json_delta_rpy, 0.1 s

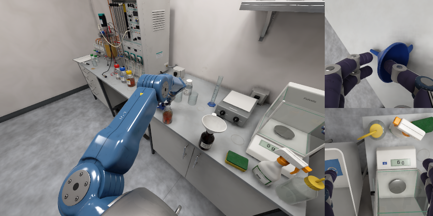R 662 -225 337, 1 0 -100, 0 100 0, 126, tips 0 -75 146, 12 74 147, -12 74 147. L 628 544 62, -13 52 -84, 62 -62 -48, 17, tips 0 16 146, 12 -17 147, -12 -17 147. Camera 138 58 645, 53 52 -67, 69 -72 -1

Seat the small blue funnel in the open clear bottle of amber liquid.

{"left": {"grip": 0.06, "thumb": {"thumb_x": 0.0, "thumb_y": -1.9, "thumb_z": 0.0}, "index": {"index_x": 0.0, "index_y": 1.5, "index_z": 0.0}, "middle": {"middle_x": 0.0, "middle_y": 1.5, "middle_z": 0.0}}}
